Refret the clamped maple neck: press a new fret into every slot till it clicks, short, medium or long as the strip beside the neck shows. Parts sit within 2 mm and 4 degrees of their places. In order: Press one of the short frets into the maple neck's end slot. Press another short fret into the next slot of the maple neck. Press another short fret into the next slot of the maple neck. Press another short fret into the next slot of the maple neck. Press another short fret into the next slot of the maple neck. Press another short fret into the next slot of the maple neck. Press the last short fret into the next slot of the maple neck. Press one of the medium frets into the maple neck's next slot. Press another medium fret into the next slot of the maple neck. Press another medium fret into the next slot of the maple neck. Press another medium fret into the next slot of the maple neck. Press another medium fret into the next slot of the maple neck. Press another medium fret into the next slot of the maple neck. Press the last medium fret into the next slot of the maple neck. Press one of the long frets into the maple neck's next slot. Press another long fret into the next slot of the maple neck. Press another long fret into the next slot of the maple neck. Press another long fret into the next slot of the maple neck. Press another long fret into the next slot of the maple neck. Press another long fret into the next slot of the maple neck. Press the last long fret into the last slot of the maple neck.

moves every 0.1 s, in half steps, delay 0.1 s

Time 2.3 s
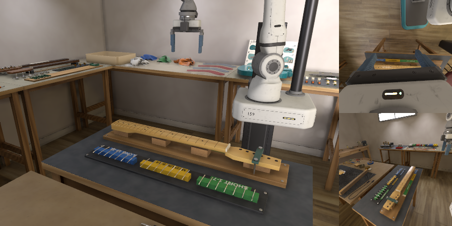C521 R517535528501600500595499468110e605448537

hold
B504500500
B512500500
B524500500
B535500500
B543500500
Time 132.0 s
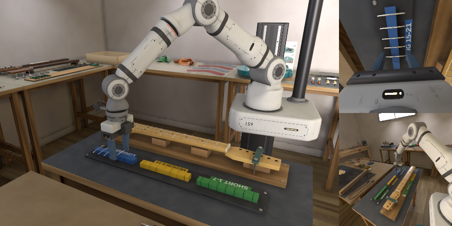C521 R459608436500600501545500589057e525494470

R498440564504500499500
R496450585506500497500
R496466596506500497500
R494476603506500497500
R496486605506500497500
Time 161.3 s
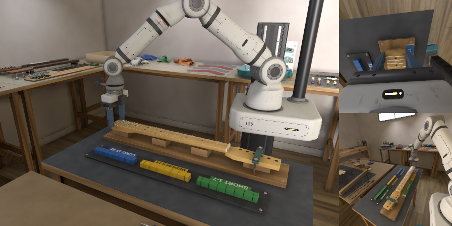C521 R447602485499600500545500589057e521488497

hold
hold
R500508500
R500498500
R500496500
R500494500
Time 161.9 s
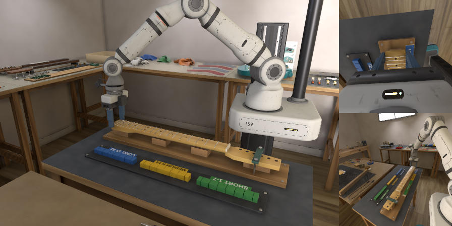C521 R447602485500600500545500589057e521488497

hold
hold
R500494500500500500513
hold
hold
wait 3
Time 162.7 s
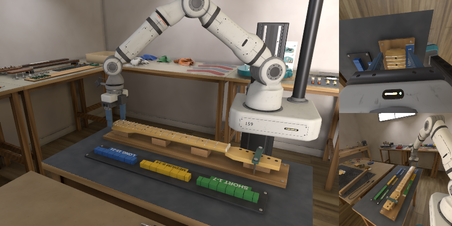C521 R447602485500600500545500589070e521487497

R501490501
R501470501
R500450500
R501436499
R501428499
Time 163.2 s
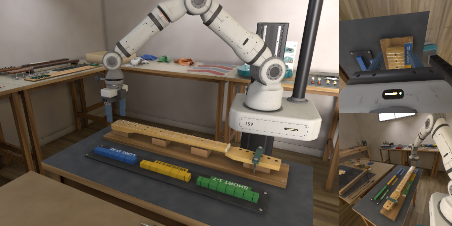C521 R447595485500600500545500589070e523485497

R500424500
R500428500
R500434500
R500446500
R500464500
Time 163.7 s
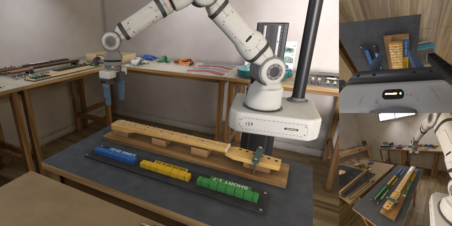C521 R447577485500600500545500589070e529478498

R500484500
R501496501
hold
hold
R500500500
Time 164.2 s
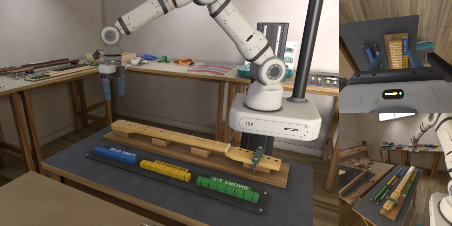C521 R447574485500600500545500589070e531476498

hold
hold
hold
hold
hold
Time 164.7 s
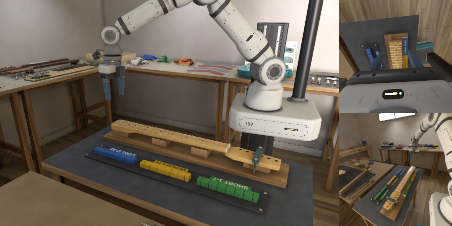C521 R447574485500600500545500589070e531476498

hold
hold
hold
hold
hold
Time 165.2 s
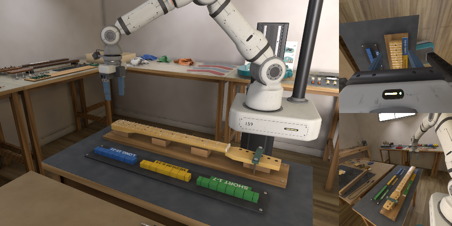C521 R447574485500600500545500589070e531476498

done
